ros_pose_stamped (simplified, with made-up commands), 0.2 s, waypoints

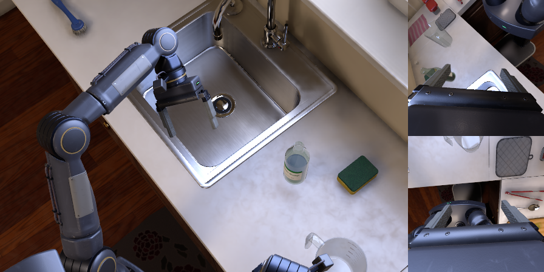R 337 -170 363, 0 0 -100, 0 -100 0, 110. L 459 297 249, -18 -70 -69, -70 59 -41, 110. Camera 188 -294 1523, 20 39 -90, 79 -60 -9
right_pose: {position: {x: 0.3372, y: -0.1702, z: 0.3631}, orientation: {x: 1.000, y: 0.000, z: -0.001, w: 0.000}}
right_gripper: {position: 0.1100}
left_pose: {position: {x: 0.4589, y: 0.2967, z: 0.2490}, orientation: {x: 0.322, y: -0.862, z: 0.320, w: 0.225}}
left_gripper: {position: 0.1100}

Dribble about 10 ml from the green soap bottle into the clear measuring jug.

right_pose: {position: {x: 0.3372, y: -0.1703, z: 0.3630}, orientation: {x: 1.000, y: 0.000, z: 0.000, w: 0.000}}
left_pose: {position: {x: 0.5017, y: 0.2797, z: 0.2174}, orientation: {x: 0.387, y: -0.790, z: 0.393, w: 0.267}}
